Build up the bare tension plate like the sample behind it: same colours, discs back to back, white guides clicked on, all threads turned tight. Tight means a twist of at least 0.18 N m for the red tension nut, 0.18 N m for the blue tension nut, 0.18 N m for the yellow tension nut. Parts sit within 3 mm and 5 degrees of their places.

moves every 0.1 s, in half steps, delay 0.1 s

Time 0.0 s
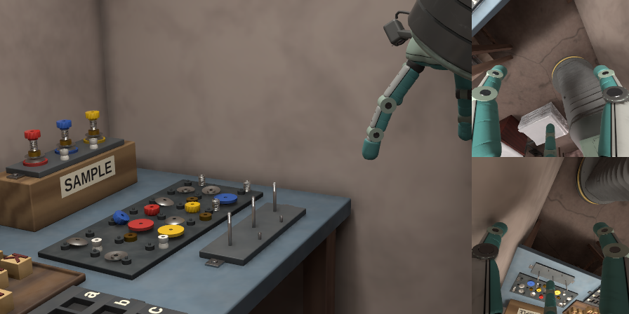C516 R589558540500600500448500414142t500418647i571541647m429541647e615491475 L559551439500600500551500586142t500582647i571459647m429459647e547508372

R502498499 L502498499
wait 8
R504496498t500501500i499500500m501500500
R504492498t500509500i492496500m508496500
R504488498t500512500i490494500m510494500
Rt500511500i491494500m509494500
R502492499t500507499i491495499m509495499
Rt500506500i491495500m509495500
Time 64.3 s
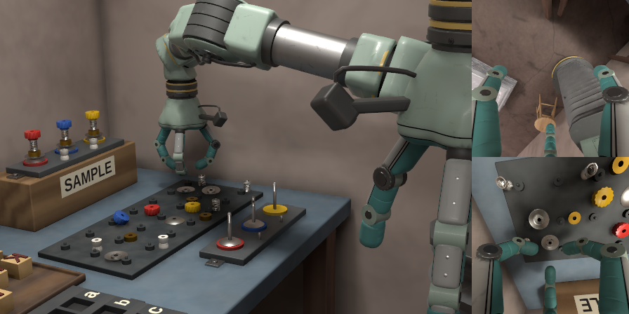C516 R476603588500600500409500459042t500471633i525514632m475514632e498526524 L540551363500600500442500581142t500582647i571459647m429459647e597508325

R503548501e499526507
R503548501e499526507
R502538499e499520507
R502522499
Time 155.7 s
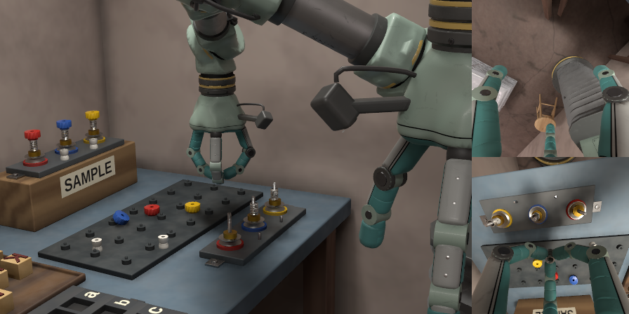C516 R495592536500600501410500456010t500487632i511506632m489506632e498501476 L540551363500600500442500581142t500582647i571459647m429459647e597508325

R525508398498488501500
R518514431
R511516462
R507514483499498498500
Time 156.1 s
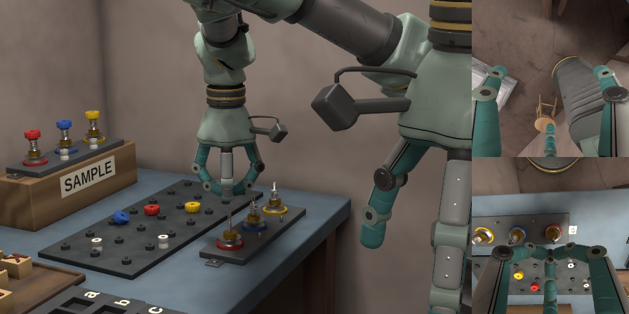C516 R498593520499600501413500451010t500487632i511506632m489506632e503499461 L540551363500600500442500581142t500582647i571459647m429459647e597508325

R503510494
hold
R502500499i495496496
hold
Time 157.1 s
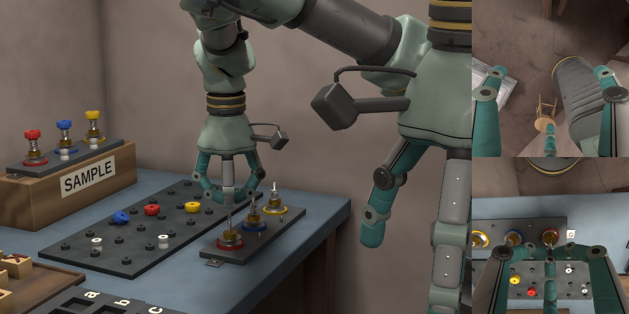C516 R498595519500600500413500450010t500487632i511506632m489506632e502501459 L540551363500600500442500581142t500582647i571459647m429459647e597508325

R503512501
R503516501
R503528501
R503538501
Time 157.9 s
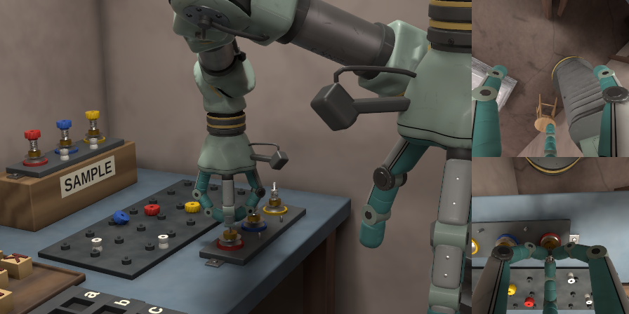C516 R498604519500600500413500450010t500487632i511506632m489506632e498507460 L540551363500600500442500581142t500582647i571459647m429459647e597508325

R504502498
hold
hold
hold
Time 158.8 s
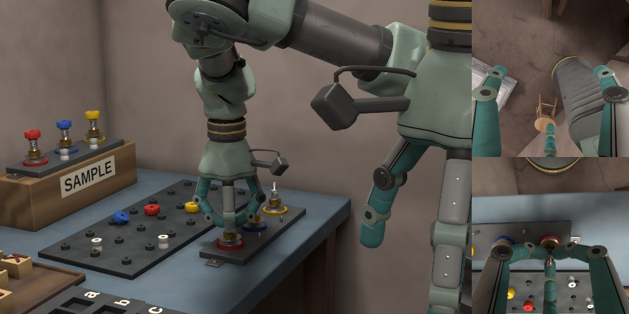C516 R499605519500600500413500450011t500486632i512506632m488506632e498509460 L540551363500600500442500581142t500582647i571459647m429459647e597508325

Rt500496500i503502500m497502500
Rt500497500i503502500
Rm498501500
R502494499m499501500
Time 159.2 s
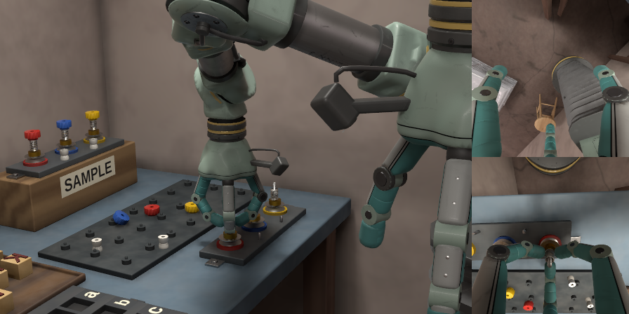C516 R498605519500600500413500450020t500482632i516508632m485508632e498508460 L540551363500600500442500581142t500582647i571459647m429459647e597508325

R502482499m499501500
R500464500i501501501
R491438500500506500500e525462487
R473420501500512500500
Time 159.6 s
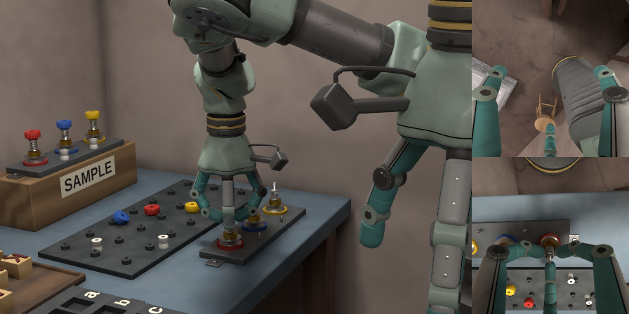C516 R498601519500600500413500451022t500481632i516509632m484509632e500506459 L540551363500600500442500581142t500582647i571459647m429459647e597508325

R437434502500518500500
R402462503500522500500
R378492505500524500500
R375512504500524500500
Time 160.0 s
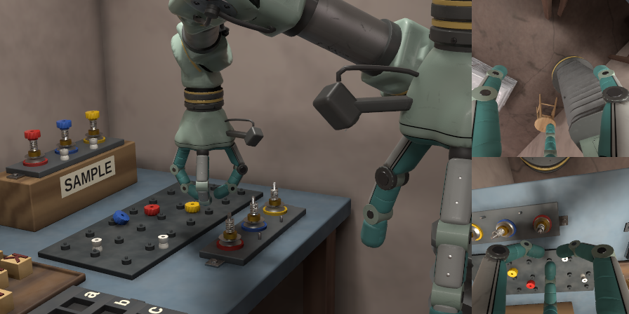C516 R488593519500600500409500459022t500481632i517509633m484509632e501504457 L540551363500600500442500581142t500582647i571459647m429459647e597508325

R404528504501520502500e470560507
R442538502501514502500
R475532500
R491522500
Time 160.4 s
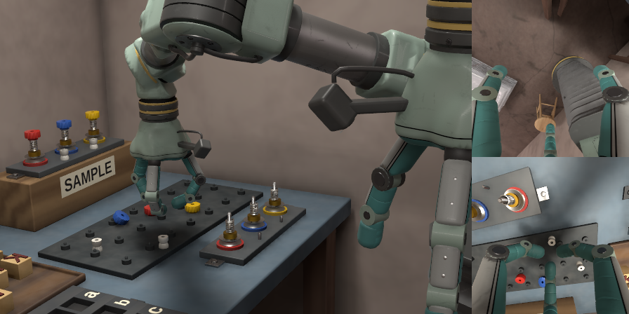C516 R473598520501600501405501469022t500481632i517509633m484509632e496513458 L540551363500600500442500581142t500582647i571459647m429459647e597508325

hold
hold
hold
hold
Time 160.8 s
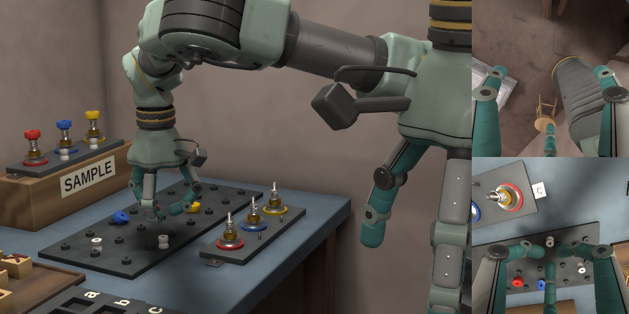C516 R471600520500600501405500469022t500481632i517509633m484509632e495516459 L540551363500600500442500581142t500582647i571459647m429459647e597508325

hold
R504508500
R503520501
R503542501
R503554501
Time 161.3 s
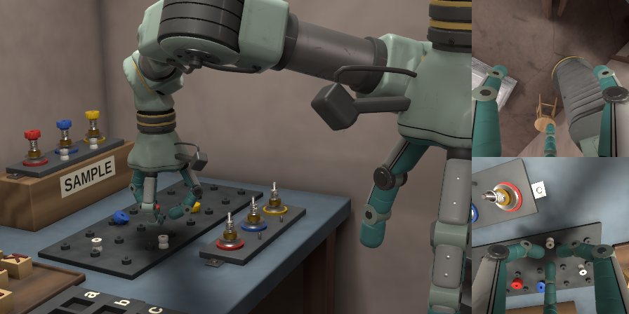C516 R472602520500600501405500469022t500481632i517509633m484509632e495517459 L540551363500600500442500581142t500582647i571459647m429459647e597508325

R502554499
R502544499
R502526499
R504512500
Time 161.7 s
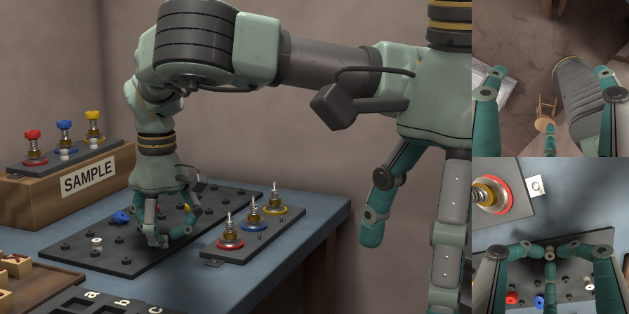C516 R471611520500600501405500469022t500481632i517509633m484509632e493523459 L540551363500600500442500581142t500582647i571459647m429459647e597508325

hold
hold
hold
Rt500504501i496498500m503498500
R502496499t500505501m504498500
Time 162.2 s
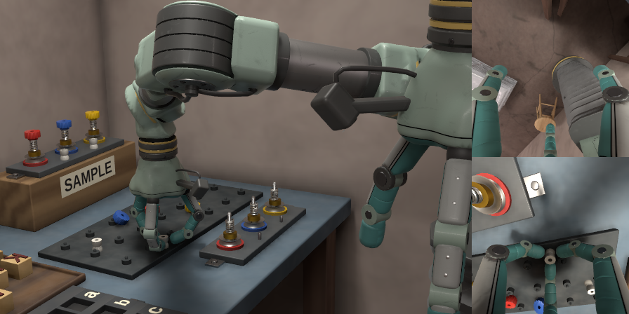C516 R472612520500600501405500469022t500481632i517509633m484509632e492525459 L540551363500600500442500581142t500582647i571459647m429459647e597508325

Ri495498500m504498500
Rt500504500i495498500m504498500
Rt500500499i498499500m500499500
Rt500506496i492495494m508495494
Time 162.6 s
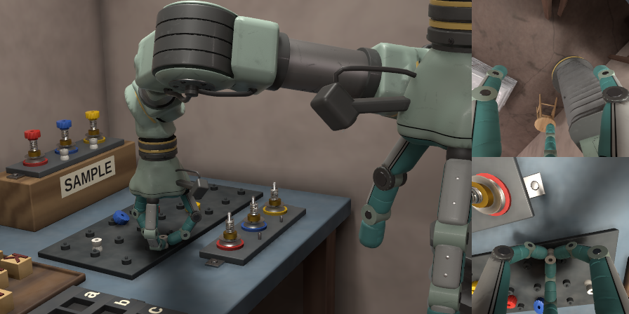C516 R472612520500600501405500469013t500486633i512507634m487507633e492525459 L540551363500600500442500581142t500582647i571459647m429459647e597508325

Rt500512491i484490486m516491486
Rt500517487i479488479m522488480
hold
R503486501i480488481m521488482
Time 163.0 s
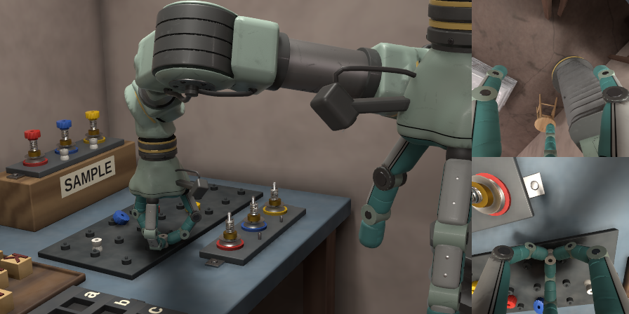C516 R472612520500600501405500469010t500487632i511507632m488507631e492525459 L540551363500600500442500581142t500582647i571459647m429459647e597508325

R503472501
R504446500498498501500
R509424500498494501500e518442499
R528406501500490500500e529420498
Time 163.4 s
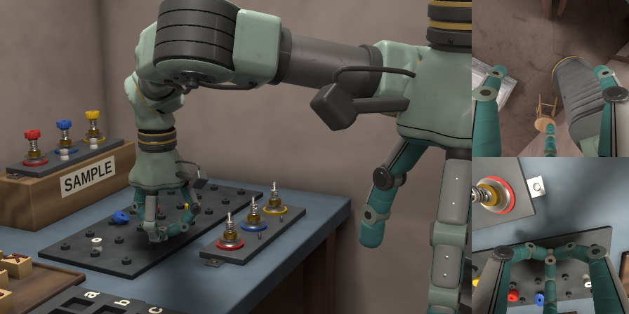C516 R472607520500600500405500469010t500487632i511507632m488507632e493523459 L540551363500600500442500581142t500582647i571459647m429459647e597508325

R553400506500486500500
R587424510500484500500
R614456513500482500500
R631486516500482500500
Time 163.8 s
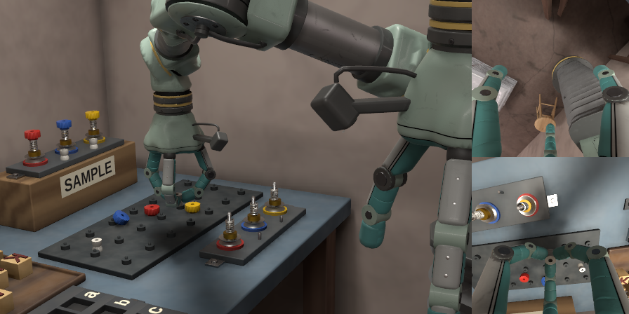C516 R480594521499600500408499462010t500487632i511507632m488507632e498509459 L540551363500600500442500581142t500582647i571459647m429459647e597508325

R636504515500482500500e518454525
R636518515499484498500e511462537
R626532514501486497500e501476545
R593548509501490497500e487504543
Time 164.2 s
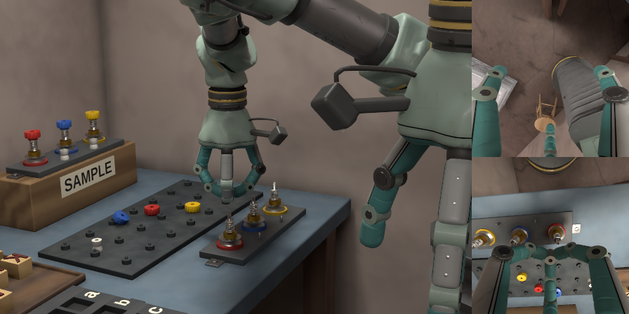C516 R504596524499600500412499452010t500487632i511507632m488507632e502499465 L540551363500600500442500581142t500582647i571459647m429459647e597508325

R557560505
R529558503
R513546500
R506528499
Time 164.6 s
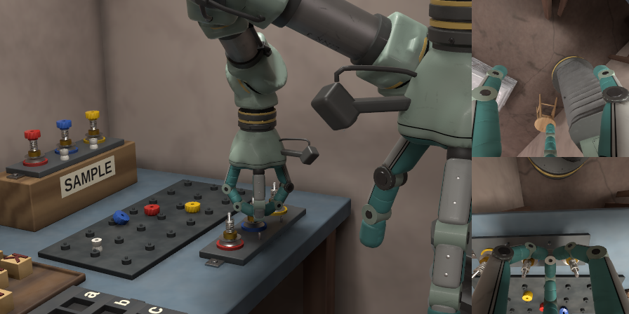C516 R510604525500600500413500450010t500487632i511507632m488507632e499502470 L540551363500600500442500581142t500582647i571459647m429459647e597508325

R504514500
hold
hold
hold
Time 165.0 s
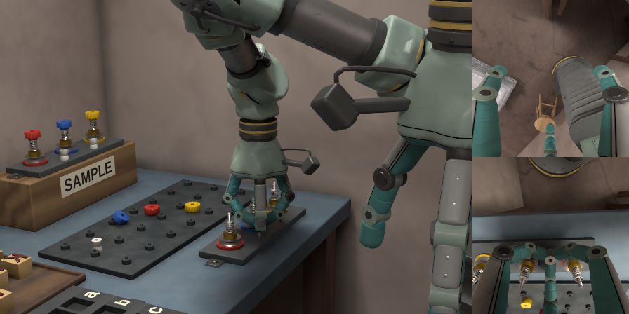C516 R511607524500600500413500450010t500487632i511507632m488507632e497505471 L540551363500600500442500581142t500582647i571459647m429459647e597508325

R502498499t500515488i480487480
hold
hold
R503498501
R501500502
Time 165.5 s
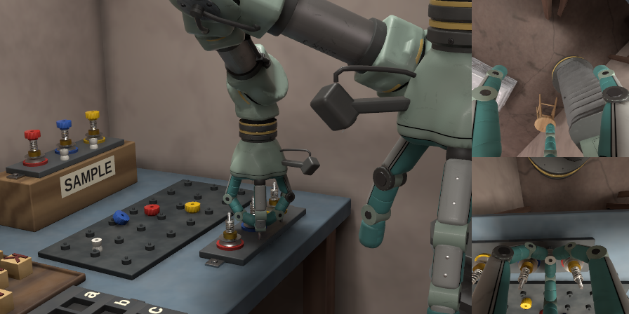C516 R511607524500600500413500450010t500487632i511506632m488507632e497505471 L540551363500600500442500581142t500582647i571459647m429459647e597508325

R501504502
R501508502
R503510501
R503512501
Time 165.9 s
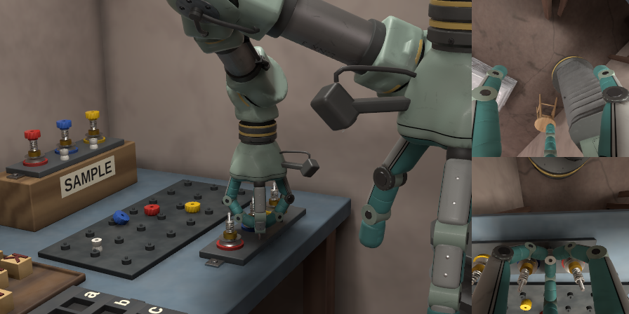C516 R511608525500600500413500450010t500487632i511506632m488507632e496506472 L540551363500600500442500581142t500582647i571459647m429459647e597508325

R502514499
R504516498
R502516499
R503516501
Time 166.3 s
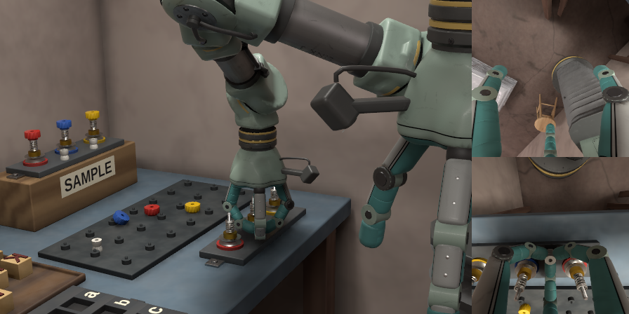C516 R510611525500600500413500450010t500487632i511506632m488507632e495508472 L540551363500600500442500581142t500582647i571459647m429459647e597508325

R503516501
R503518501
hold
R502514499
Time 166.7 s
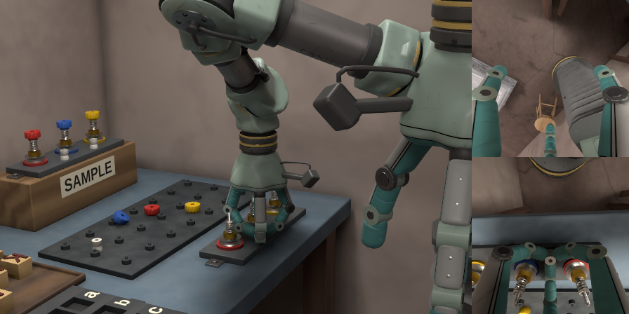C516 R511612525500600501413500450011t500487631i511507631m488507631e494510473 L540551363500600500442500581142t500582647i571459647m429459647e597508325

R502508499
R502502499
R502496499e505490497
R503492501e505490497
hold
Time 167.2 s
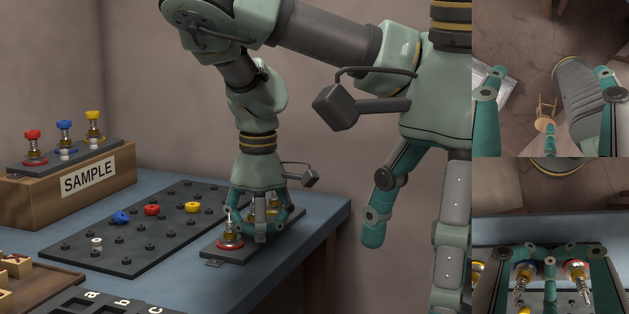C516 R510612525500600500413500450010t500487631i511506632m488506631e495510473 L540551363500600500442500581142t500582647i571459647m429459647e597508325

R503492501
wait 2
Rt500513491i483491486m516491486
Rt500504497i494497496m506497496
Rt500499500i501500500m499500500
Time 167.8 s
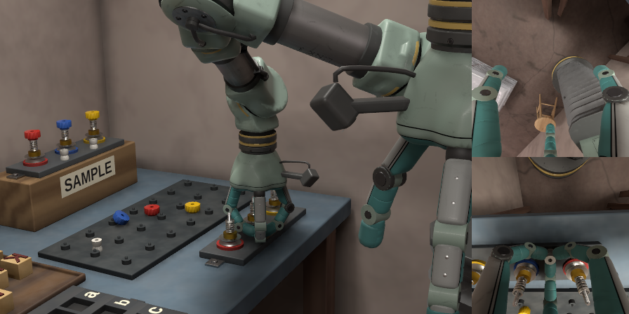C516 R510612525500600500413500450010t500487632i512506632m489507632e495509473 L540551363500600500442500581142t500582647i571459647m429459647e597508325

Rt500497500i502501500m498501500
R504494498t500497500i503501500m497501500
Rt500497499i503502499m497502499
Rm498501500
